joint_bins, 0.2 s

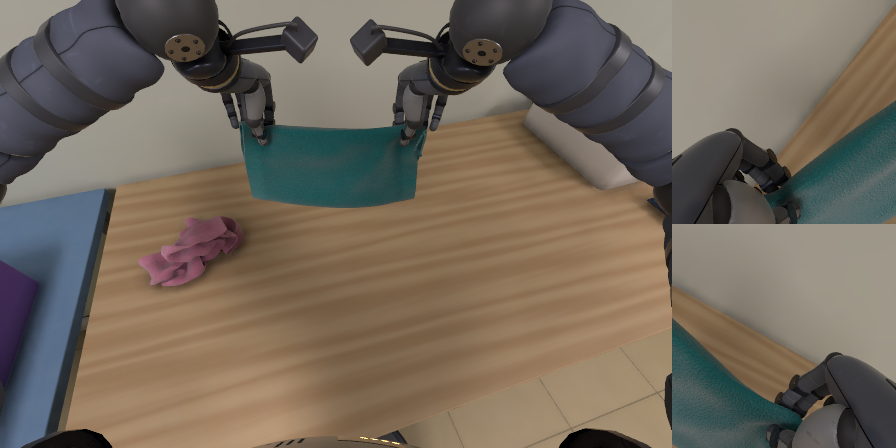R joints 84 36 -60 117 60 -103 65, 511 -108 1127, 1 0 -100, 100 7 1, 2, tips 18 41 123, 22 58 126, 5 58 125, -13 52 122, -28 53 109. L joints 86 37 -62 117 62 -102 65, 511 112 1128, 0 1 -100, -100 7 0, 4, tips 16 -41 123, 21 -60 125, 4 -60 125, -13 -55 122, -28 -57 109. Torso joints 706. Base. Head 0 53. Camera 125 0 1410, 61 0 -80, 0 -100 0

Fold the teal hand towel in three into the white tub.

128 128 128 128 128 128 128 0 128 128 128 128 128 128 128 128 128 128 128 128 128 128 128 128 128 128 128 128 128 128 0 128 128 128 128 128 128 128 128 128 128 128 128 128 128 128 128 128 128 127 128 128
